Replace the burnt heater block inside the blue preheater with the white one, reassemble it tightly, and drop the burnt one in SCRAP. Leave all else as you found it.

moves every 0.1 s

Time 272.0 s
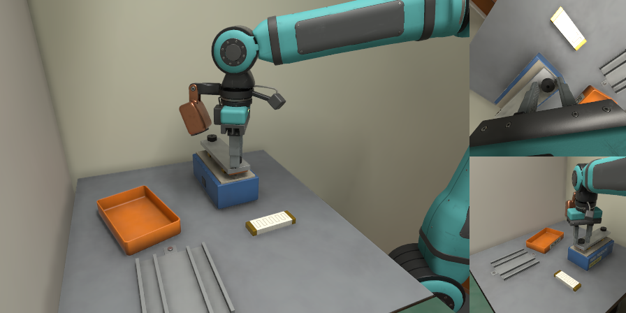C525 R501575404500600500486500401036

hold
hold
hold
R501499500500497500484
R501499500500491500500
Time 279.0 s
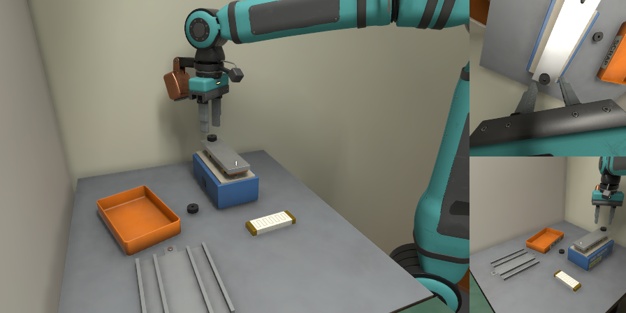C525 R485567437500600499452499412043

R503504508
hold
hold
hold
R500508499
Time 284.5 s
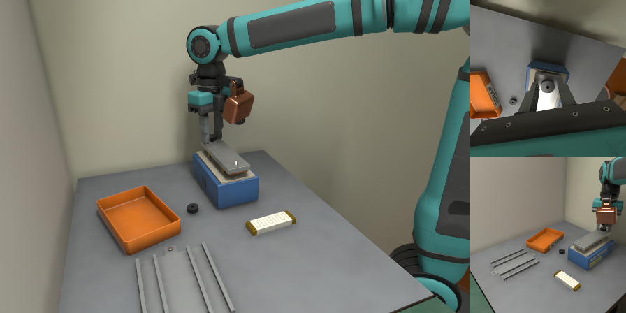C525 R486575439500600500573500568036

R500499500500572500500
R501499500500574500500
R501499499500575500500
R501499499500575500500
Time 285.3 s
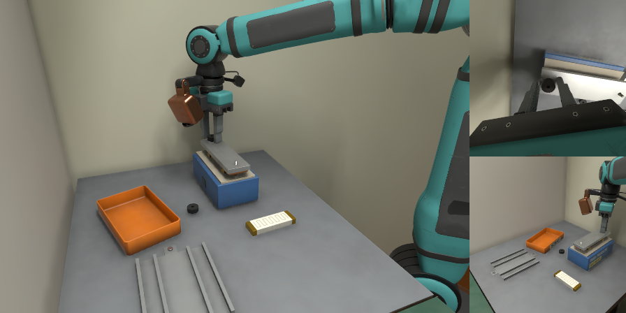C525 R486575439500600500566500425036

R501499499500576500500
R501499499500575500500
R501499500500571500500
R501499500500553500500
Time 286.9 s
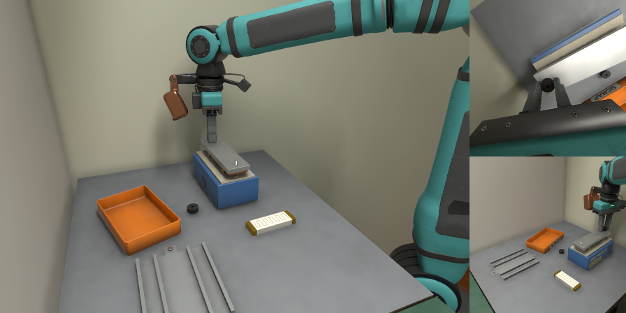C525 R486575439500600500514500401025

R501498499500425500500
R501498499500425500500
R501498499500424500500
R501498499500424500500
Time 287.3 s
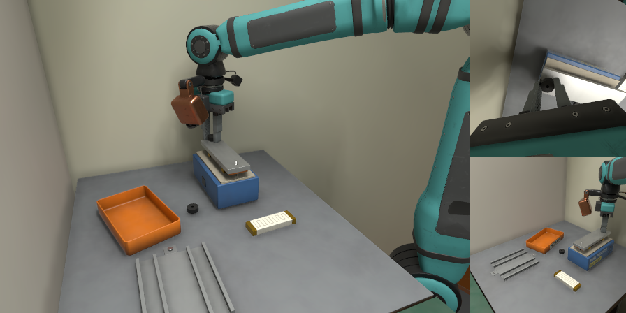C525 R486575438500600500587500451025

R501498499500424500500
R501498499500425500500
R501498499500425500500
R501498499500425500500
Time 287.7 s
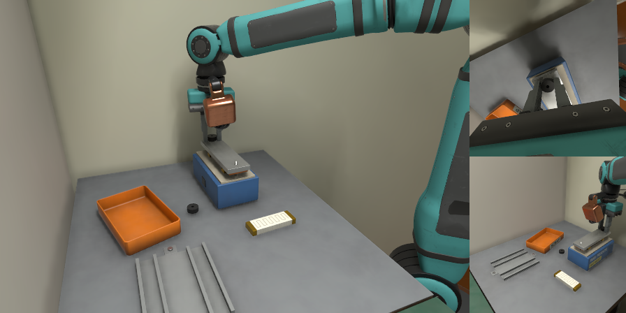C525 R486575438500600500598500520025

R501498500500428500500
R501498499500447500500
hold
hold
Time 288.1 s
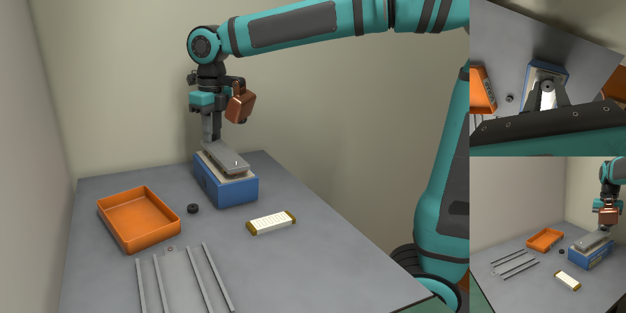C525 R486575438500600500561500579025

R501498499500496500500
hold
hold
hold
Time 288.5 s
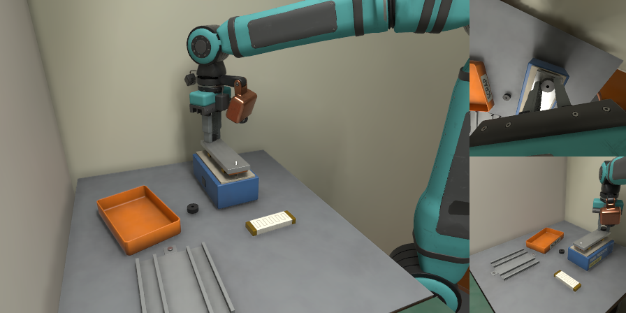C525 R486575438500600500556500583025

R500498499500503500511
R500498500500509500500
R500498500500528500500
R500499500499548500500
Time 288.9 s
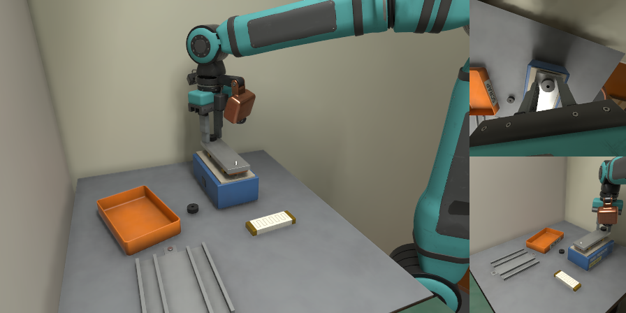C525 R486575438500600500568500574036

R500499500499564500500
R501499500500572500500
R501499500500575500500
R501499499500575500500
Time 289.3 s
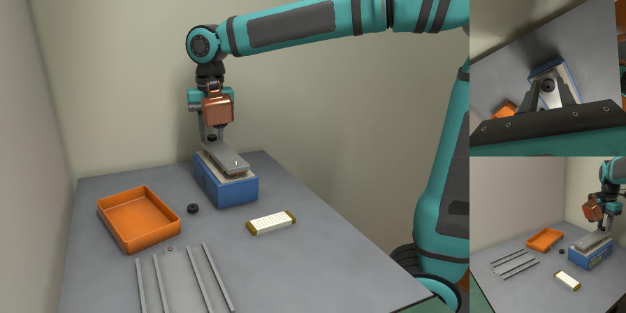C525 R486575439500600500600500506036

R501499499500575501500
R501499499500575501500
R501499499500576500500
R501499500500576500500
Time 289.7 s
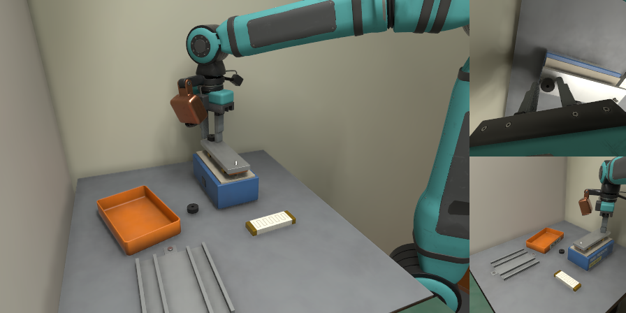C525 R486575438500600500573500431036

R501499500500575500500
R501499500500575500500
R501498499500575501500
R501499499500572500500
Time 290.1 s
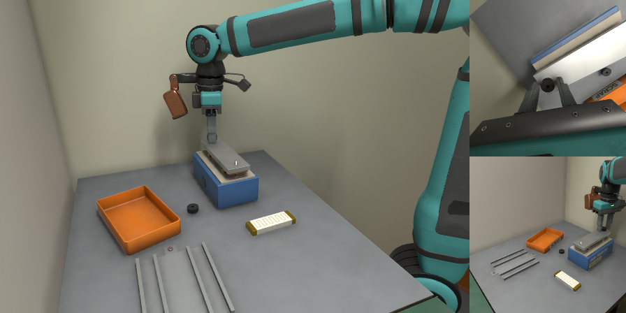C525 R486575439500600500500500400036

R501499499500553500500
hold
hold
R501498500501504500500
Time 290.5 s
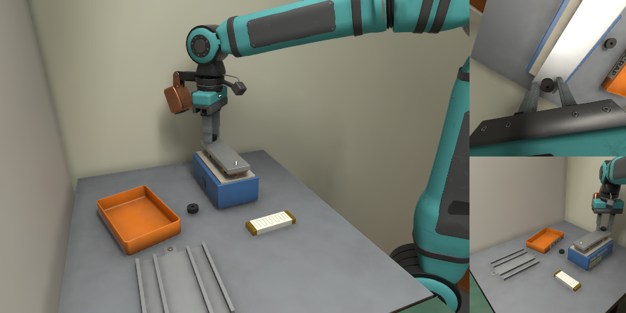C525 R486575438500600499465500406036

hold
hold
hold
R501499499500497500485
R501499499500491500500
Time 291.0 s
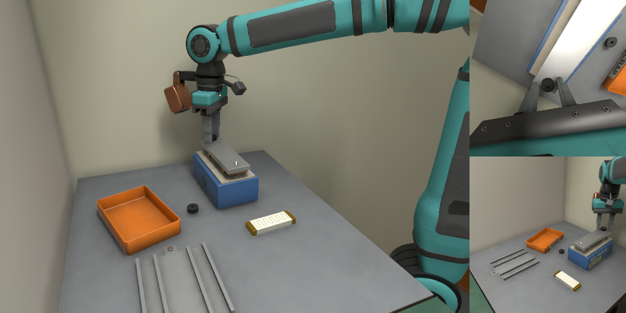C525 R486575439500600500464500407032

R501499499500472500500
R501499499500451500500
R501499499500435500500
R501499499500428500495
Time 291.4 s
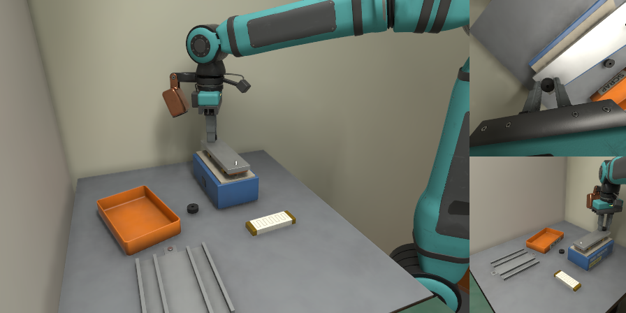C525 R486575439500600500495500400025

R501499499500426500500
R501499499500425500500
R501499499500425500500
R501499499500425500500
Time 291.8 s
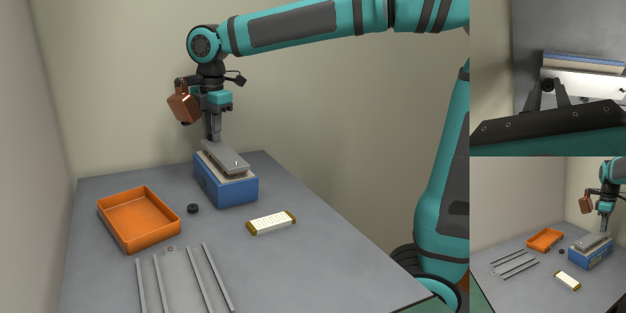C525 R486575438500600500575500434025

R501499499500425500500
R501499499500424500500
R501499500500424500500
R501499500500424500500
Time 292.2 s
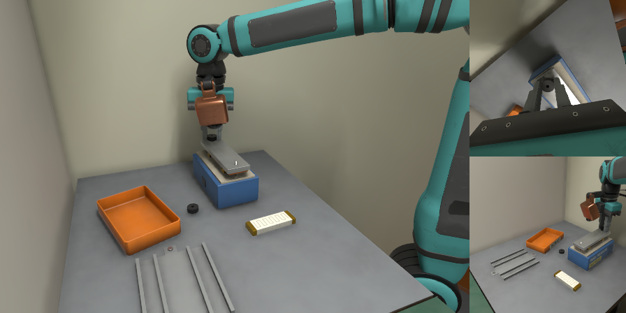C525 R486575438500600500599500510025

R501500500500425500500
R501500500500428500500
R501500500500447500500
hold
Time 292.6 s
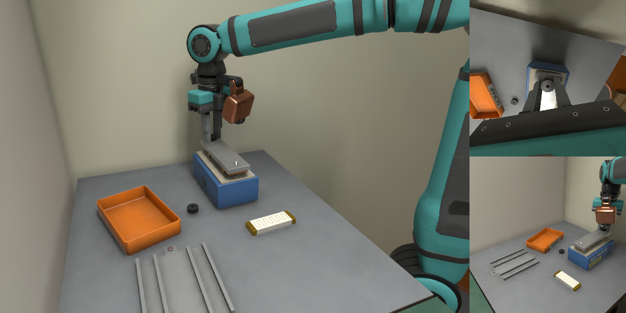C525 R486575438500600500564500576025

hold
hold
hold
hold
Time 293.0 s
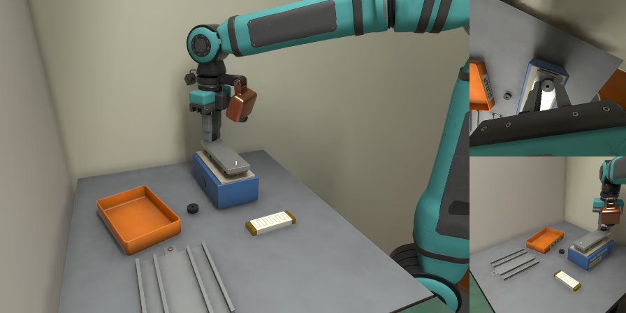C525 R486575438500600500556500583025

R501500500500503500511
R500500500500509500500
R500499500500528500500
R500498499500548500500
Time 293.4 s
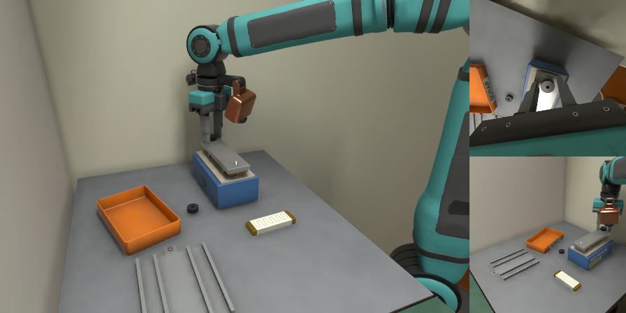C525 R486575439500600500563500578036

R501498499500565500500
R501499499500572500500
R501499500500575500500
R501499500500575500500
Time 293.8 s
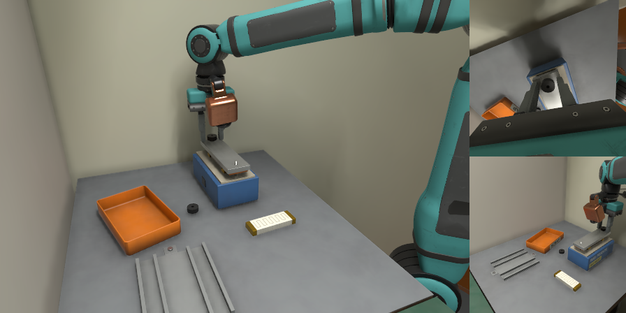C525 R486575439500600500599500516036

R501499500500575500500
R501499500500575500500
R501499499500575500500
R501499499500576501500
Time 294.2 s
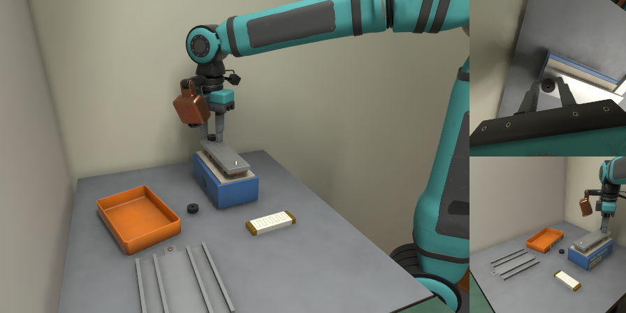C525 R486575439501600500580500439036

R501499499500576501500
R501498499500576501500
R501498500500575500500
R501499500500571500500
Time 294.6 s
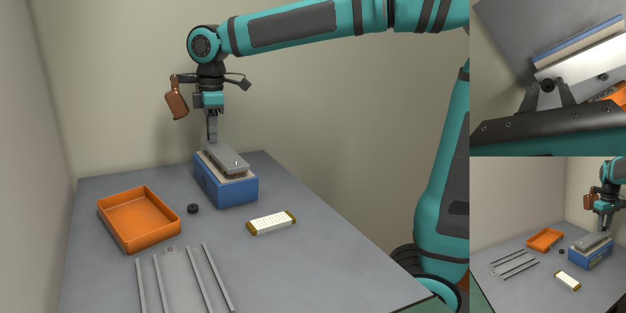C525 R486575439500600500510500400036

R501499500500552500500
R501499499500531500500
hold
hold
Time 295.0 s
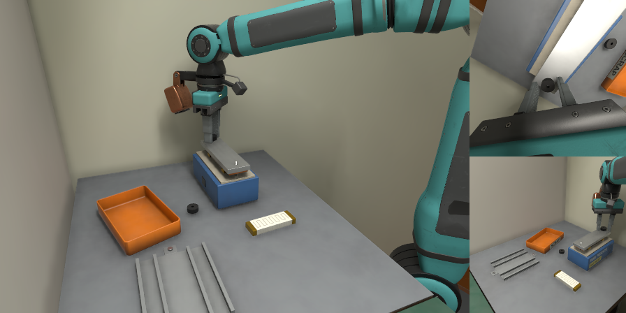C525 R486575439500600500465500406036

hold
hold
R501499500500497500484
R500499500500490500500
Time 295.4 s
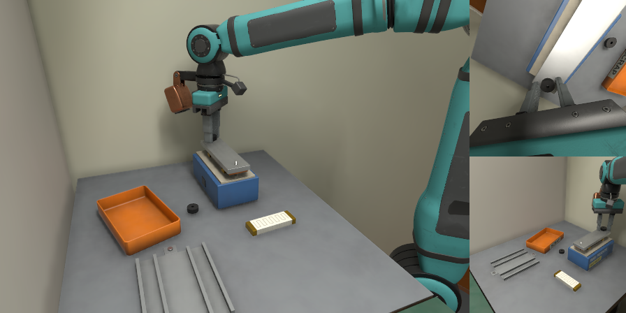C525 R486575439500600500465500406025

R500499500500472500500
R500499500501451500500
R500499499501436500500
R500499499500428500500
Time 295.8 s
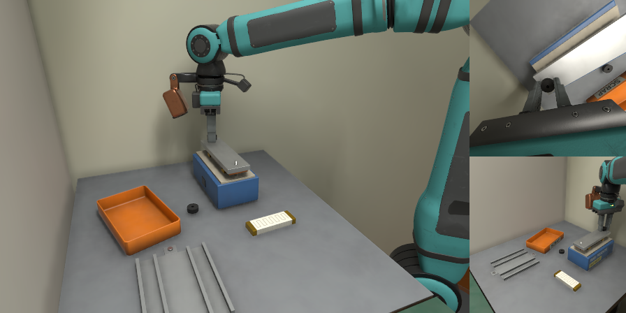C525 R486575439500600500504500400024

R501499499500425500500
R501499499500424500500
R501499499500424500500
R501499499500424500500
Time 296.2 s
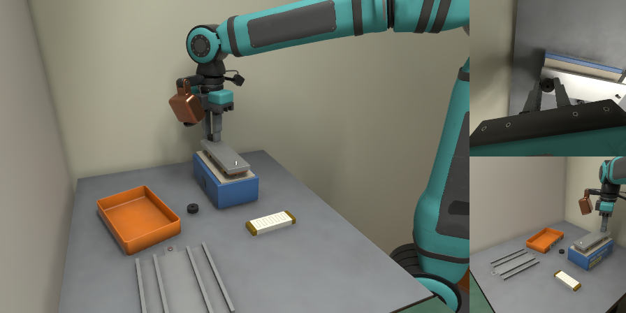C525 R486575439500600500582500442024

R501499499500424500500
R501499499500424500500
R501499499500425500500
R501499499500425500500
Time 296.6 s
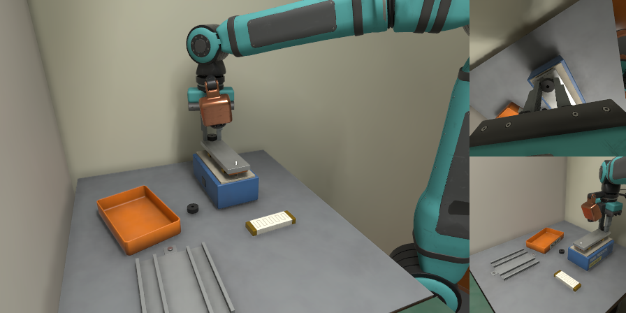C525 R486575439500600500598500520024

R501499499500425500500
R501499499500428500500
R501499499500447500500
hold
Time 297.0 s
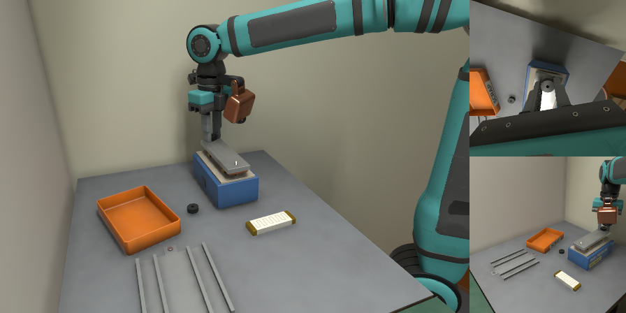C525 R486575439500600500561500579024

hold
R501499499500496500500
hold
hold
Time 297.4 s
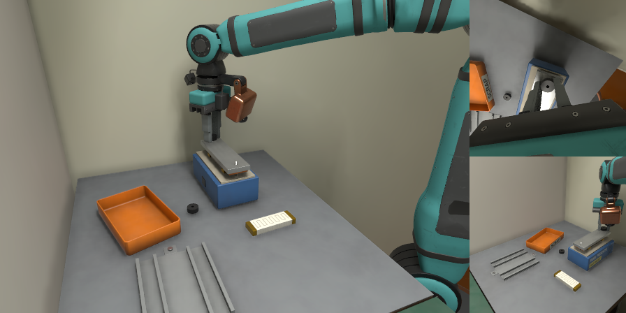C525 R486575439500600500556500583024

hold
R501499500500503500511
R500499500500509500500
R500499500500528500500
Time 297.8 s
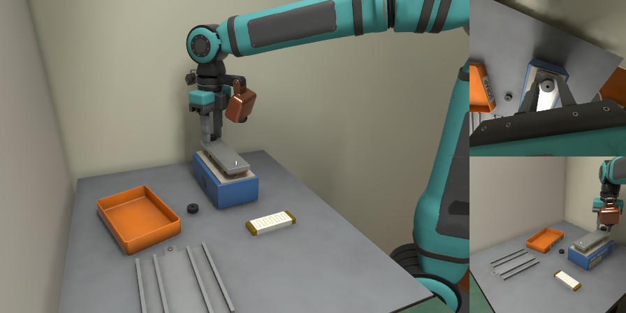C525 R486575439500600500560500580035

R500499500500548500500
R501499500500564500500
R501499500500572501500
R501499500500574501500
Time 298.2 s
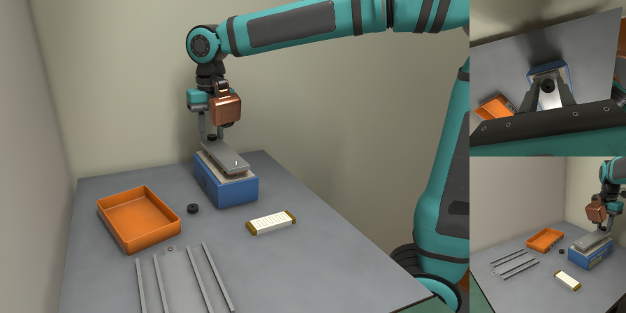C525 R486575439500600500596500526035

R501499499500575501500
R501498499500575500500
R501498499500576500500
R501498500500576500500
